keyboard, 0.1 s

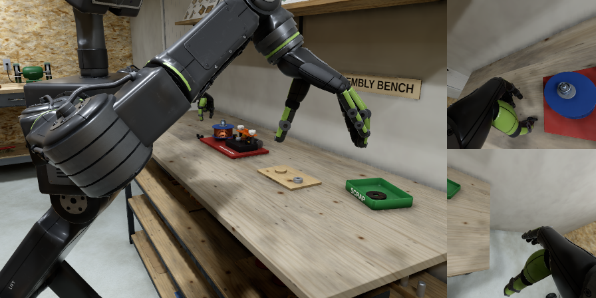R 146 142 565, 0 100 0, 99 0 -13, 96, tips 15 -12 123, 21 106 124, 4 106 125, -13 107 122, -28 104 102. L -82 326 1686, 0 100 0, -57 0 -82, 34, tips 15 -13 125, 15 -80 126, 6 -44 74, -10 -40 65, -22 -40 57. Base. Camera 435, 0 27 96, 100 1 0

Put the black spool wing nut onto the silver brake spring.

L> a10 f16 w8 x1
